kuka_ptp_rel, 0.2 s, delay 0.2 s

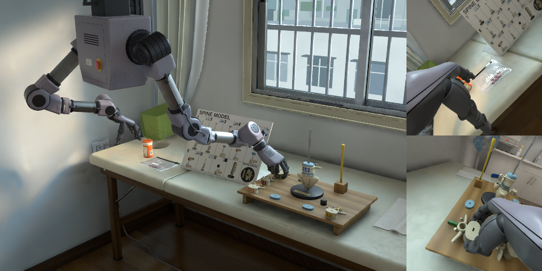R joints 20 -4 54 -45 -60 108, 575 -329 75, 30 4 -95, 13 -99 0, 42, tips 15 17 124, 23 74 125, 5 74 125, -11 40 59, -27 38 54. L joints -53 13 133 0 -43 13, 200 305 145, 0 0 -100, -100 0 0, 96, tips 15 12 123, 26 -105 124, 5 -106 125, -16 -106 122, -40 -102 103. Torso joints 470. Base. Camera -850 -1684 866, 57 76 -30, 80 -61 -1

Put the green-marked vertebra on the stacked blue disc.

R: PTP_REL {A1 -1.48, A2 0.29, A3 6.96, A4 2.17, A5 -3.55, A6 -4.72}
R: GRIP(27.1)
R: SET_little({little_x -0.1, little_y 0.9, little_z -1.5})
